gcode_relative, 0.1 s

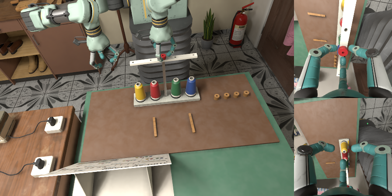R 349 -275 300, 0 0 -100, -80 59 0, 46, tips 0 -31 132, 27 16 132, -26 16 133. L 355 -18 305, -1 1 -100, -80 -60 0, 34, tips 0 25 146, 22 -13 147, -22 -12 146. Base. Camera 1073 -63 878, -64 -5 -76, 6 99 -12

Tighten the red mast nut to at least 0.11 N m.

T1 G91 G1 X0.0 Y0.0 Z0.0 A0.0 B0.0 C0.0 S46.0
T2 G91 G1 X0.0 Y0.0 Z0.0 A-0.4 B-0.2 C12.7 S35.6
